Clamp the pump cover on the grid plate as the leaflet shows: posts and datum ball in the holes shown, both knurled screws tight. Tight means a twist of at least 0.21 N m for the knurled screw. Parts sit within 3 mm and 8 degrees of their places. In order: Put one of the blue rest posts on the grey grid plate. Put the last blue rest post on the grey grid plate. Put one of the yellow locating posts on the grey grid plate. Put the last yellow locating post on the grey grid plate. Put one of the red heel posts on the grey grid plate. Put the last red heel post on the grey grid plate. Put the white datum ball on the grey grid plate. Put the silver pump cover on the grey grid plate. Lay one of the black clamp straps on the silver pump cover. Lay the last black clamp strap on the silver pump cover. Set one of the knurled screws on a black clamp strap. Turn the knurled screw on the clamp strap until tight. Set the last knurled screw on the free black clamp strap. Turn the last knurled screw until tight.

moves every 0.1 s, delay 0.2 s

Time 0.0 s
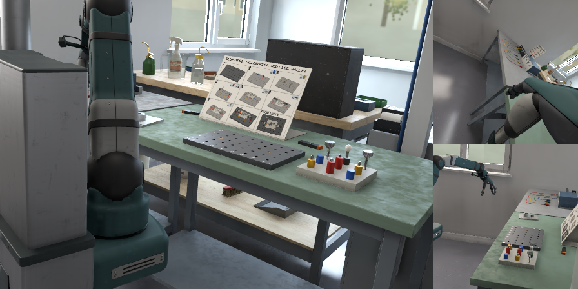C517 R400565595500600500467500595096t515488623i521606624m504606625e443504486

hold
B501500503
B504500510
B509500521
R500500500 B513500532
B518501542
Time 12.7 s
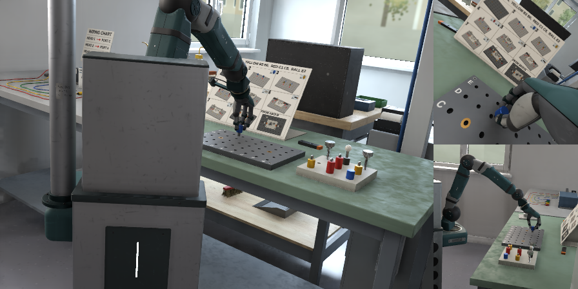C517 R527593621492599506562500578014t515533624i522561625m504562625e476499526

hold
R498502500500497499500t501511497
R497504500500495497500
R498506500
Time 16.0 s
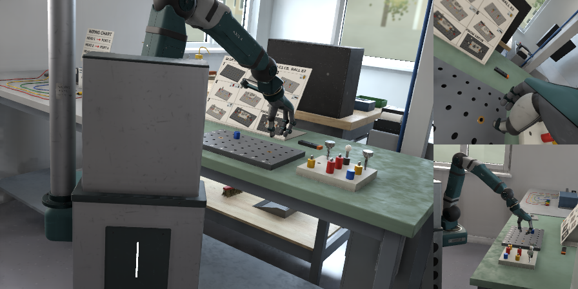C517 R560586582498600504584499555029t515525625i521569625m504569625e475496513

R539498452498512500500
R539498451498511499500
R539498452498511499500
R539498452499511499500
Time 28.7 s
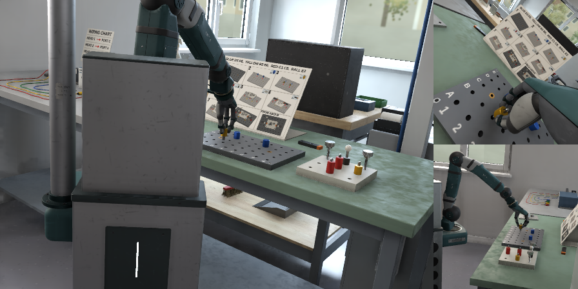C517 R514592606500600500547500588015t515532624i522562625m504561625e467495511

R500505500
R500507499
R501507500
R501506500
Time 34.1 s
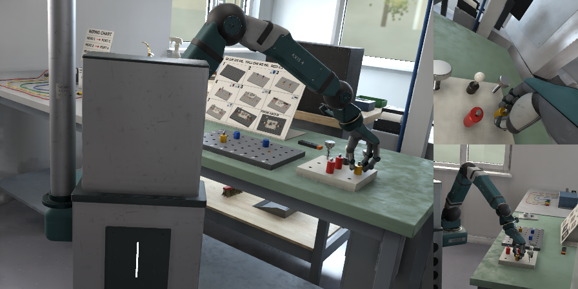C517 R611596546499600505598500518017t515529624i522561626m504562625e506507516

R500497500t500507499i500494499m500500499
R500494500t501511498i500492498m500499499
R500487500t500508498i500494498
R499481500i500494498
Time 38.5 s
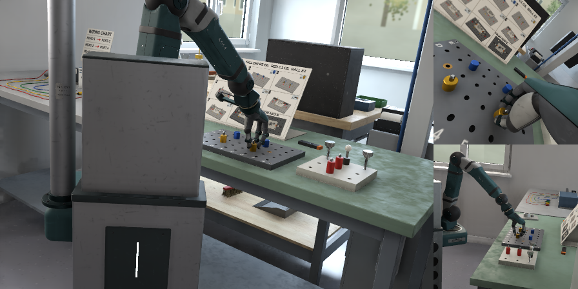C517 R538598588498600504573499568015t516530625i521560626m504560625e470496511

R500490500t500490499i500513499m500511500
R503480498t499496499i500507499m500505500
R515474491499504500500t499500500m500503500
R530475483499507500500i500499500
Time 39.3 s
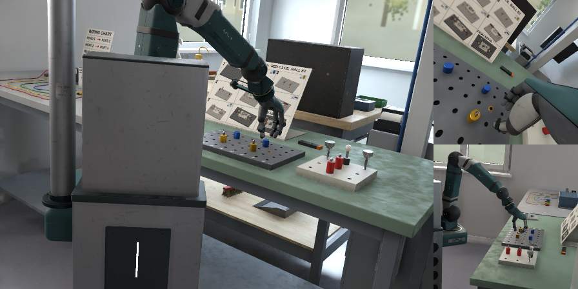C517 R553586580498600503581500558030t515524625i521569625m504569625e470495510

R551497470499510499500
R551498469499510499500
R551497469499509499500
R550498469499509499500
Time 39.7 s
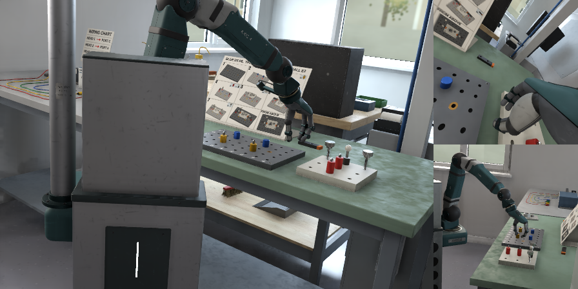C517 R571585571499600502588500547029t515525625i521569625m504569625e476496513

R549498470499508499500
R547500472499507499500
R535506478499505499500
R522511485499503499500
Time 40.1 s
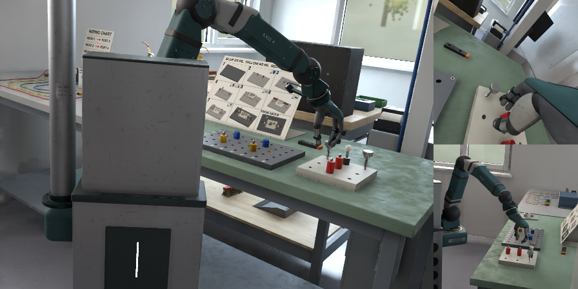C517 R590584560499600501593500536029t515525625i521569625m504569625e487499515

R510509492
hold
hold
hold
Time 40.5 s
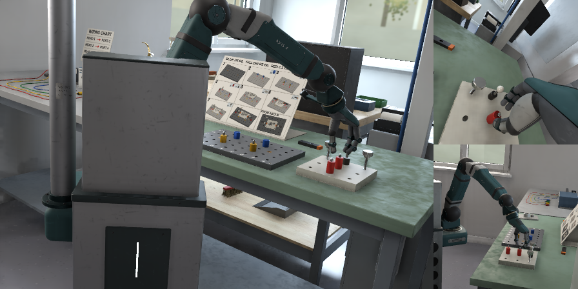C517 R599587556500600500594500533029t515525625i521569625m504569625e495502516

R499508500
R499515500t500506500i500495500m500495500
R500516501
R500512500i500495500m500495500
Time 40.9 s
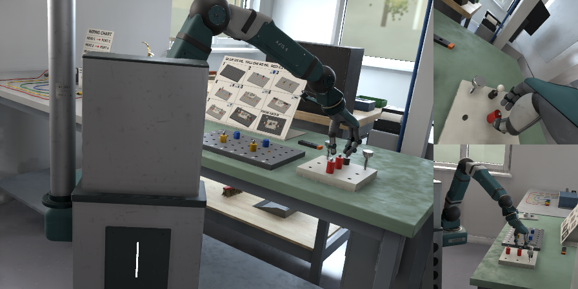C517 R599590556500600500594500533028t515525625i521568625m504568625e496502516

R500508500t500505500i500495500m500495500
Rt500505500i500495500m500495500
R500502500t499500500i501500500m500495500
Rt500506498i500497499m500499499
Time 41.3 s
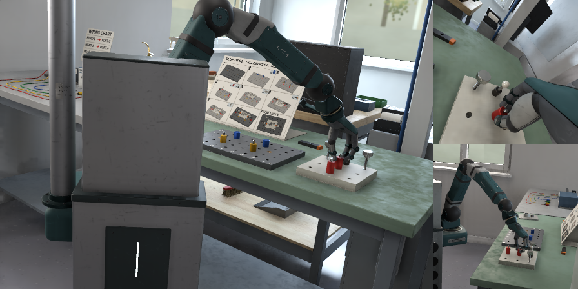C517 R599594556500600500594500533017t515531625i521563626m504562625e497503517

Rt501512496i500493497m500498498
R500500500t501515495i499491497m500497498
R500497500t501511497i500493498m500497499
R500493500t501511497m500496499
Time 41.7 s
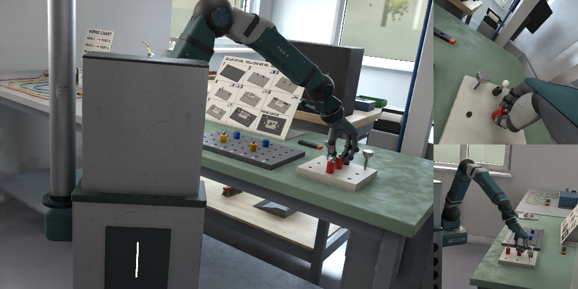C517 R599594556500600500594500533015t516532624i521562625m504562625e497503517

R500487500i500492498
R498483502
R489480509500498500500t501512496
R477480518500495500500i499492497m501496498
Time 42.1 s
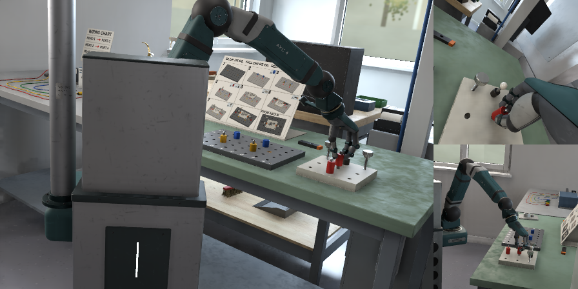C517 R599590556500600500594500533015t515532624i522562625m504562625e496502516

R466484527500493500500
R459490533500491500500t501513496i499491497m501495498
R455496537500489501500t501514496
R453499539500488501500t501515495i499490497
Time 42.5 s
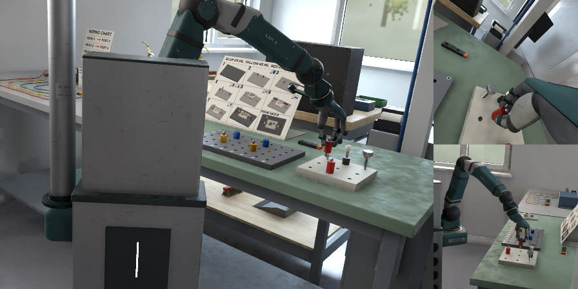C517 R588583563501600500592499540015t515532624i522562625m504561625e489499516

R453500539500488501500
R453501539500488500500
R452501539500487500500m500494498
R452501540500487501500
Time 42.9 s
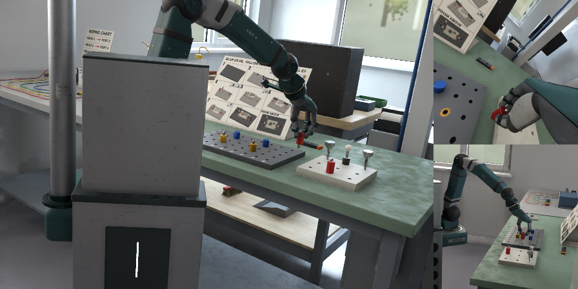C517 R567583579501600500583500556014t515533624i522562625m504562625e477497514

R452501540500487501500
R452502540501487501500
R452502540501486500500
R451501540500486500500
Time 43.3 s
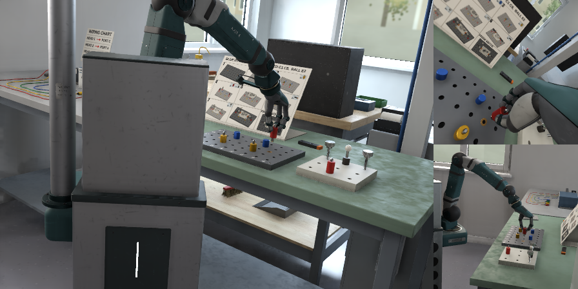C517 R551583591500600499573500569014t515533624i522562625m504561625e473496513

R451502539500486501500
R450502539500486501500
R451503540500486501500
R451504540501486501500t502515496
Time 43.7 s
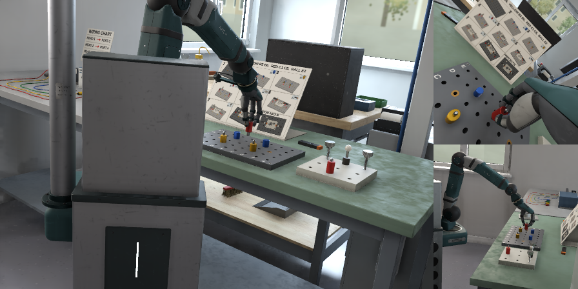C517 R532584605501600499558500582014t515533624i522562625m504561625e471496514

R451506539501487501500
R453508536501488501500
R464511528501490500500
R475513519500494500500
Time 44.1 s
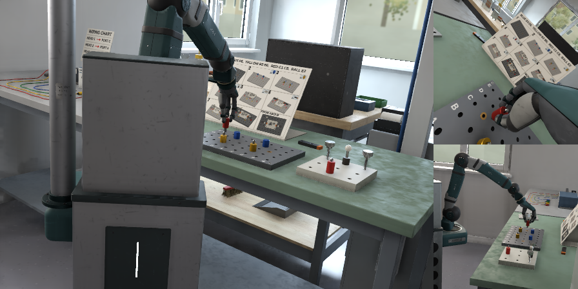C517 R513586619500600500542500591014t516532624i522562625m504561625e471496518

R486509510500497501500
hold
R498500502
hold
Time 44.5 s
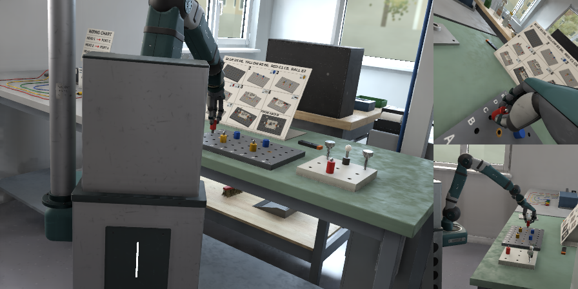C517 R505590626500600499534501594014t516532624i522562625m504561625e471497523

hold
hold
R501502499
R501505499501500500500
R501507500
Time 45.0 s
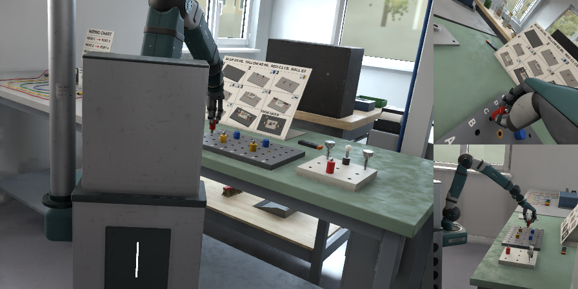C517 R504590626500600500534500594014t516532624i522562625m504561625e471497524

R501507500
R501506500
R500505499
R500503500500500500500
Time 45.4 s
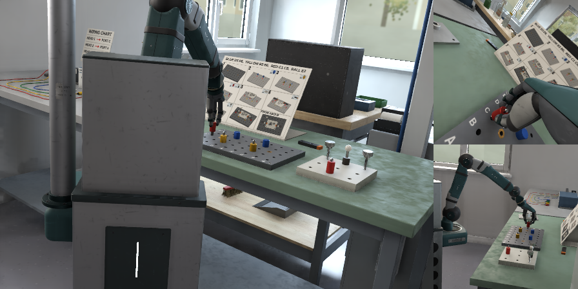C517 R505593626500600500535500594014t516532624i522562625m504561625e471498525

hold
hold
hold
R500503500
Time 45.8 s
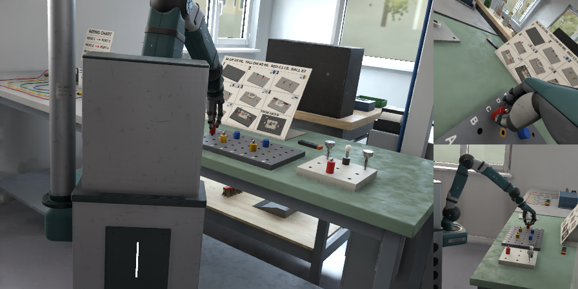C517 R505594626500600500535500594014t516532624i522562625m504561625e472498525

R500506500
R500506500
R500503500t502511497i499492498m501495498
Rt501504499i500497499m500499499
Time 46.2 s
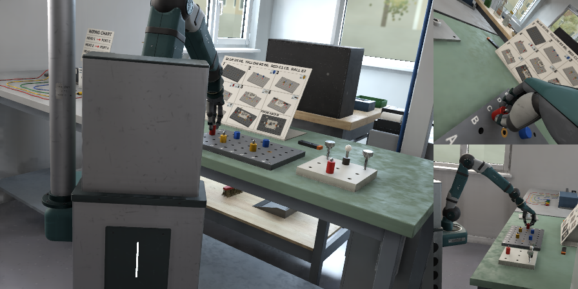C517 R505595626500600500535500594014t516532624i522562625m504561625e472498526

R500500500t500499500i500501500m500501500
Rt500497500i500504500m500504500
R501498500t500496500i500505500m500506500
R503490498t499490500i500510500m500510500
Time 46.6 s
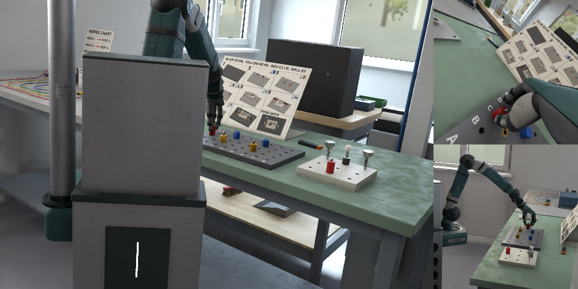C517 R505595626500600500535500594018t516530625i522563625m504563625e472498526

R506481494500502500500t499492500i500507500m500507500
R516476483500505500500t499495500
R527477472500508500500t500502500i499498500m500498500
R536485464500511500500
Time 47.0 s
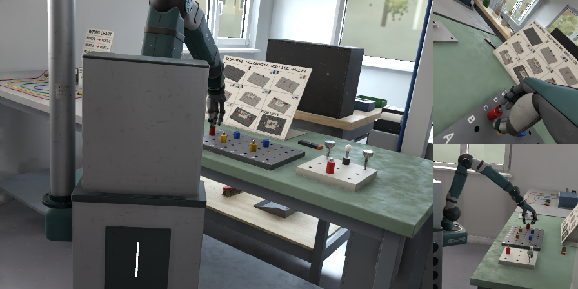C517 R508589623500600501537499593035t515522625i522572625m504571625e471497521

R539492460500512500500m500498500
R541498458499513500500i500499500
R542499458499513500500
R542500458499514500500
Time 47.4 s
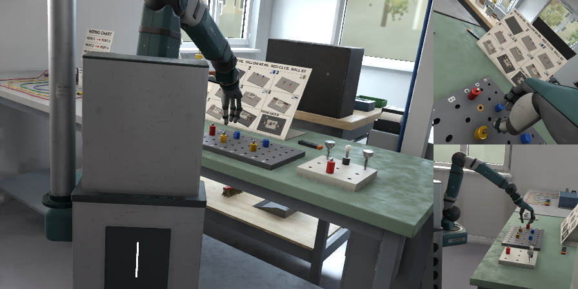C517 R520585611500600501550499587030t515525625i521569625m504569625e469496514

R543500457499514500500
R543500457499514500500
R543499457500514499500
R543499456500514499500
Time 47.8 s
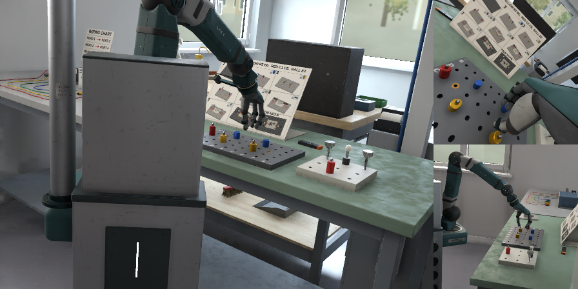C517 R537585595500600500566500575029t515525625i521569625m504569625e468495510

R543499456500514499500
R543500456499514500500
R543500456499514500500
R542500455499514500500
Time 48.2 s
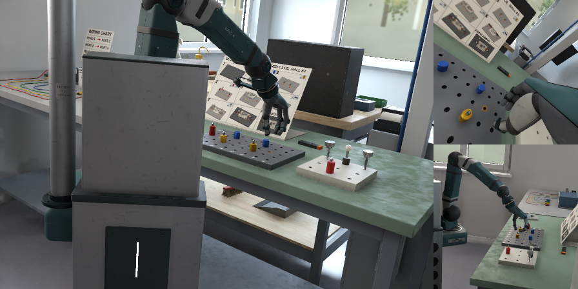C517 R553584579500600501579499561029t515525625i521569625m504569625e469495509

R542500455500513499500
R542500455499513499500
R542500456499512500500
R541502456499512500500
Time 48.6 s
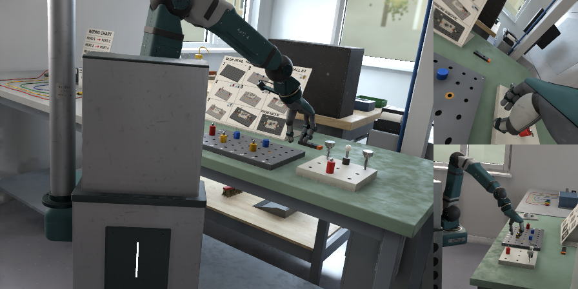C517 R570584563500600500589500545029t515525625i521569625m504569625e473496510

R539505459500511499500
R530508467500508499500
R520510478500505499500
R510508488
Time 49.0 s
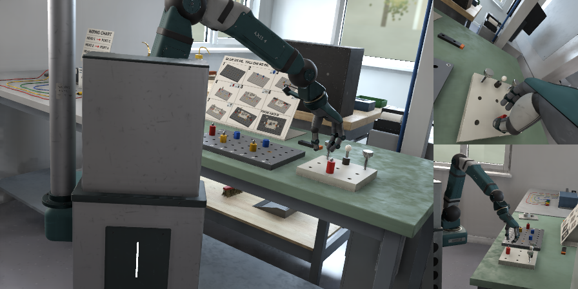C517 R586585548500600500595500530029t515525625i521569625m504569625e481497511

R504503494500501500500
hold
hold
hold
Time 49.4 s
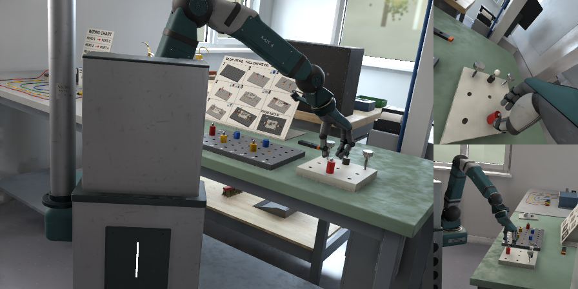C517 R589587544500600500596500526029t515525625i521569625m504569625e485498511

hold
R500508500
R500515500t500506500i500495500m500495500
R500516500
R500512500t500506500i500495500m500495500
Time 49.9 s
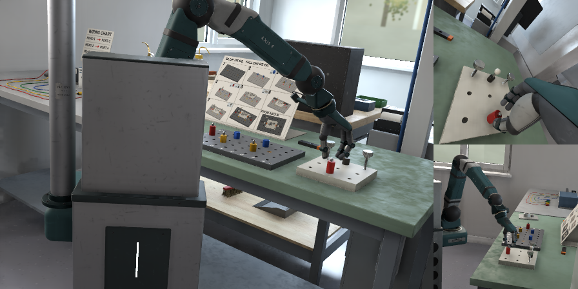C517 R589590544500600500596500527028t515526625i521568626m504568625e487498512

R499508500t500505500i500494500m500495500
R500505500t500506500i500495500m500495500
Rt500500499i500499500m500495500
Rt500507498i500496499m500499499
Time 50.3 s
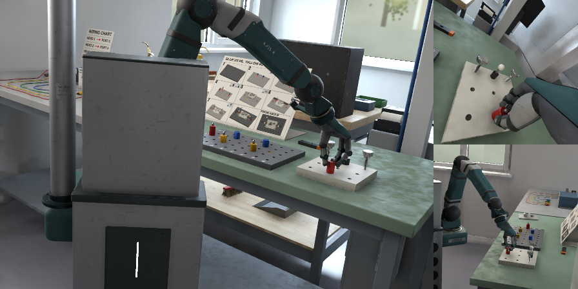C517 R589594544500600500596500527017t515531625i521563626m504563626e488499512

Rt501513496i500493497m500498498
R500500500t501516495i500491497m500497498
R500497500t501512497i499493498m500497499
R500493500i499493498
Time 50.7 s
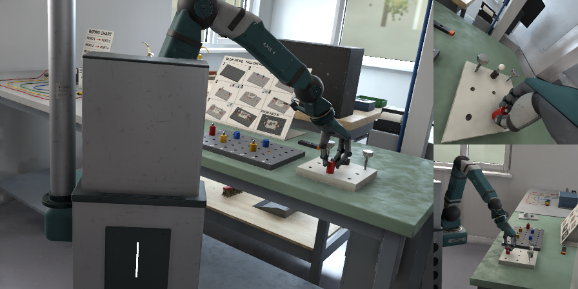C517 R589594544500600500596500527015t515532624i522562625m504562625e488499512

R500487500m501496498
R499483501t501512496i499492497
R494481509500498500500
R487480519500495500500i500492497
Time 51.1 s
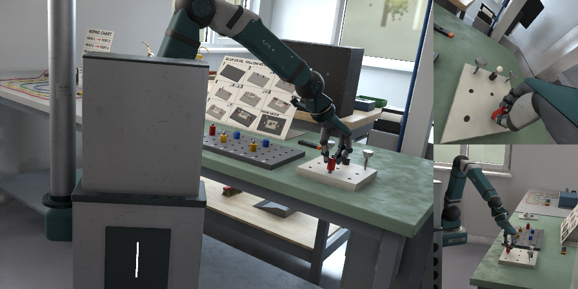C517 R589590544500600500596500527015t515533625i521562626m504562625e486498511

R479485530500492500500t501513496
R473492537500490500500i500491497
R470498542500489500500t501514495m500495498
R469500544500488500500t501515495i499490497
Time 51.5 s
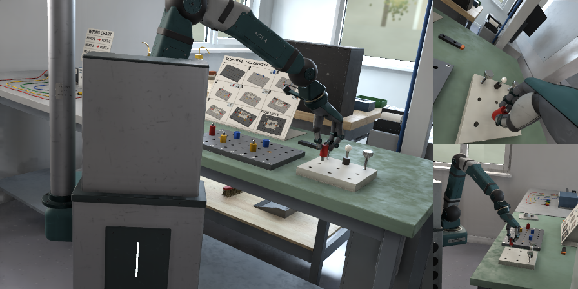C517 R583584552500600500594500534015t515533624i522562625m504562625e481497511

R469503544500488500500
R469505544500489501500
R470507543501489501500
R472510541501490500500
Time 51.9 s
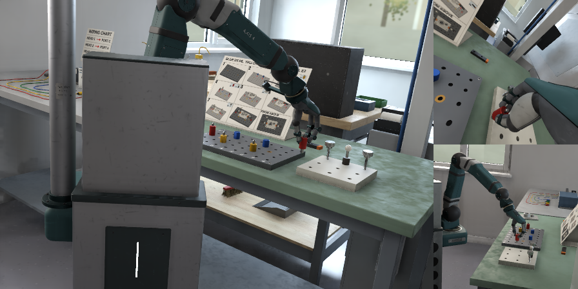C517 R569584570500600499586500551014t515533624i522562625m504562625e476496512

R479513531501492500500
R486513520500495501500
R493509510
hold
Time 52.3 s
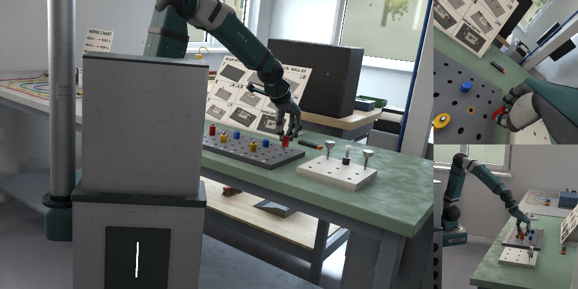C517 R561588581500600500580500560014t515533624i522562625m504562625e476496514

hold
hold
R499503500
R499505500501500499500
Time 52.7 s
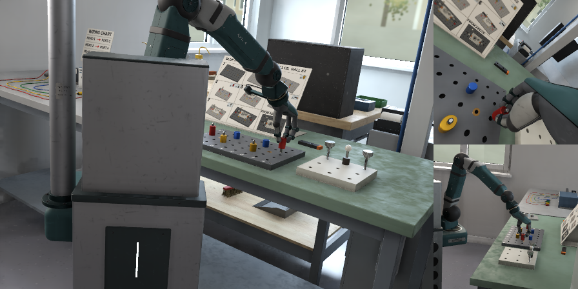C517 R560590583500600500580500561014t515533624i522562625m504562625e477497515

R499507500
R500506500
R500506500
R500505500
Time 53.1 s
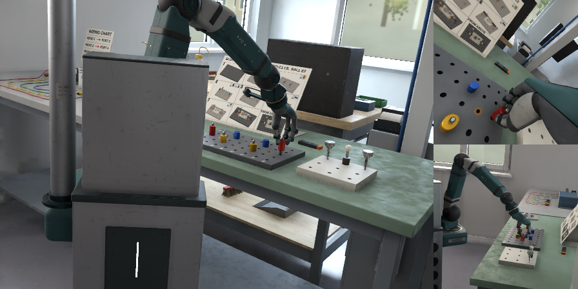C517 R559592583500600501580499561014t515533624i522562625m504562625e477497515

hold
R500501500
Rt502515496
hold
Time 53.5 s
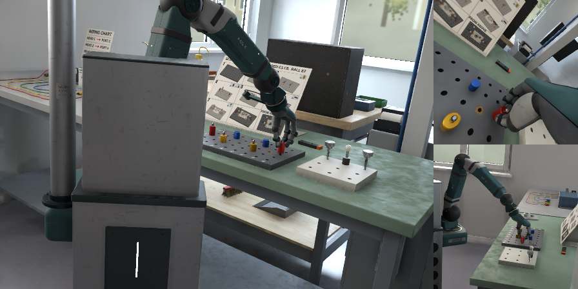C517 R559594583500600501580499561014t515533624i522562625m504562625e478497516

R500500500
R500503500
R500506500
R500505500
R500503500t502511497i499492498m500496499
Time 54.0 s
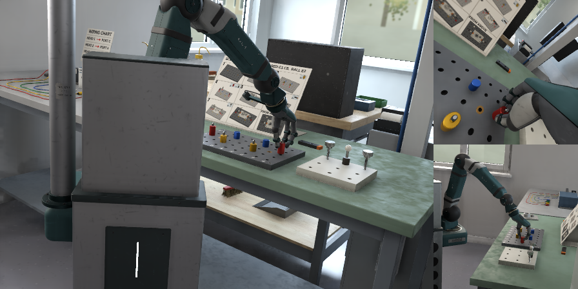C517 R559595583500600501580499560014t515533625i522562625m504562625e478497516

Rt501504499i500497499m500499499
R500499500t500499500i500501500m500501500
Rt500497500i500503500m500503500
R500498500t500495500i500505500m500505500
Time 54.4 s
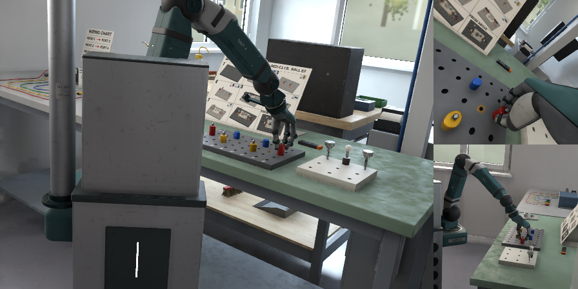C517 R559596583501600501580499560015t516532625i522562625m504563625e479497516

R501491500t500489500i500510500m500510500
R504482499t500492500i500507500m500506500
R513472496500502500500
R524468492500504500500i499500500
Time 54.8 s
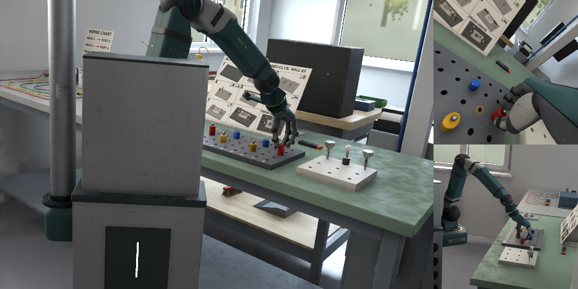C517 R560592583501600500580499560033t515523625i522571626m504571625e478497515

R536474487500507501500
R543483484500508501500t500503500
R548491483500508500500t500507499i500497499m500499500
R549496482500508500500t500502500i500497500m500498500
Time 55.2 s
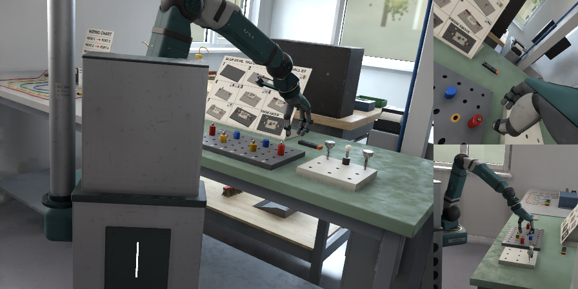C517 R570582580500600500584500554035t515522625i521571626m504571625e479497515

R550498481500508500500t500505499i500496500
R550499481500507499500t500498500i500499500
R548500481500506499500m500499500
R544503482500506499500
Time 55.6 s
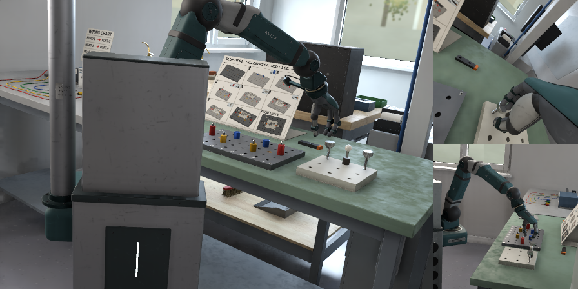C517 R590580574499600500589501545027t515527624i521568625m504570625e490500519

R534507486500504499500t500499500
R522509491500503499500
R510506495
hold
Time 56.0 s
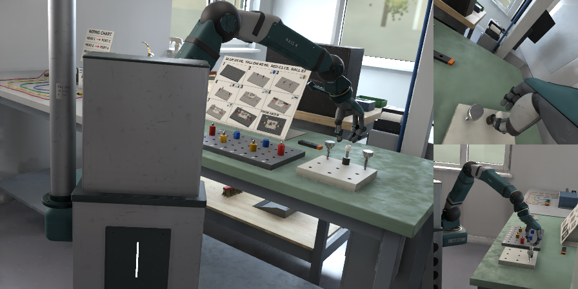C517 R607582568500600500593500538029t515525624i521568625m504569625e503506521

hold
hold
R500509500
R500518500
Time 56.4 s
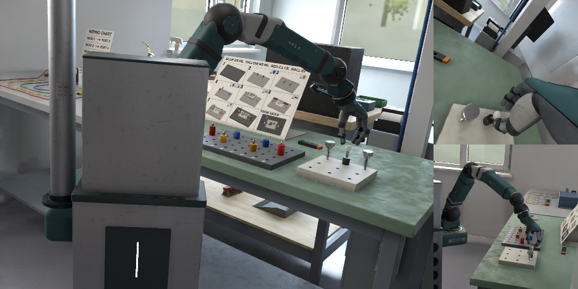C517 R608583568500600500593500537029t515525624i521568625m504569625e504506521

R499527500
R500529500t500504500i500496500m500496500
R500524500
R500515500t500504500m500495500
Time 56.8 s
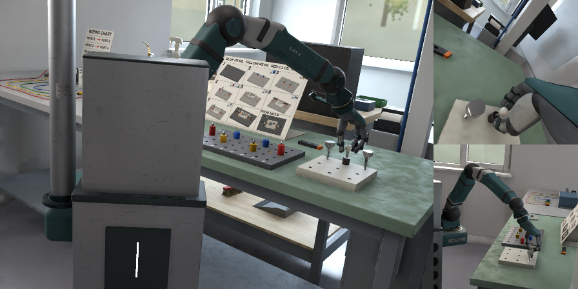C517 R608592567500600500593500537028t515525624i521568625m504568625e506508522

R499508499t500504500i500496500m500495500
R500504500i500496500m500495500
Rt500503500i500496500m500495500
Rt500499500i500501500m500495500
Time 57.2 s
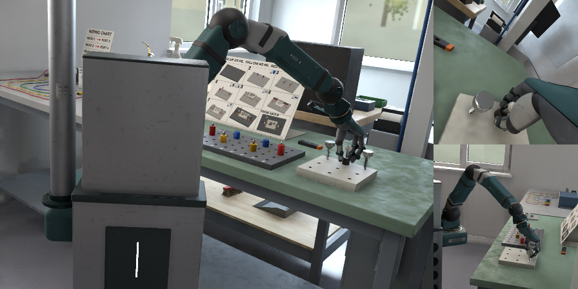C517 R608597567500600500593500537018t515530624i521563625m504562625e507509523

Rt500505498i500498499m500499499
Rt501511497i500494498m500498499
R499497500t501512497i500493498
R500493500m500498499
